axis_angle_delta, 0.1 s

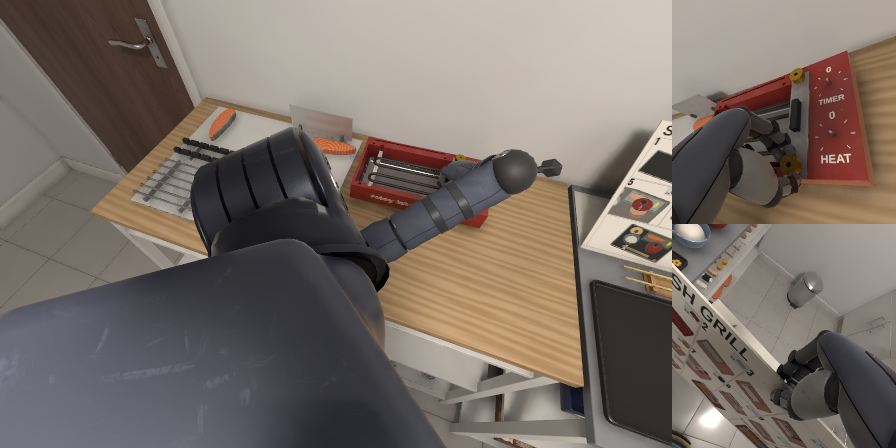R 416 -374 334, -16 14 -98, 73 -65 -21, 0, tips 15 39 125, 21 54 125, 4 50 126, -13 47 121, -27 50 109. L 481 414 86, 0 0 -100, -14 -99 0, 20, tips 15 -28 124, 24 -63 125, 7 -63 125, -10 -40 65, -22 -39 59. Base. Head 73 56. Camera 71 68 646, 17 53 -83, 95 -30 0

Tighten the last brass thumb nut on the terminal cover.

right position: 0.0 -0.1 0.1; rotation: 0.87 0.48 -0.08 0.1; thumb: -0.2 1.4 -0.5; index: -0.1 -0.8 -0.3; middle: 0.1 -0.5 -0.3; ring: 0.0 -0.1 -0.1; little: 0.0 0.0 0.0
left position: 0.0 0.0 0.0; rotation: 0.01 0.04 -1.00 6.3; gripper: 0.3; thumb: 0.0 -0.7 -0.2; index: -0.1 0.4 -0.1; middle: -0.1 0.4 -0.2; ring: 0.0 0.0 -0.2; little: 0.1 0.0 -0.3
base: 0.0 0.0 0.0
head: -0.1 0.0
